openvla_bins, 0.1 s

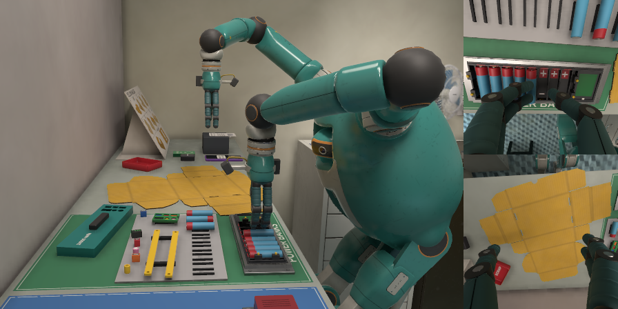R -66 -108 1293, -3 98 22, 10 22 -97, 126, tips 0 -75 146, 12 74 147, -12 74 147. L 56 138 915, -3 96 27, -11 -27 96, 23, tips 0 20 146, 12 -19 147, -12 -20 147. Base. Camera 386, 3 -98 -22

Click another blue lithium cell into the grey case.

128 128 128 128 128 128 255 128 128 128 128 128 128 128 128 128 128 130 128 131 128 127 46 128 128 128 128 128 128 128 128 128 128 128 128
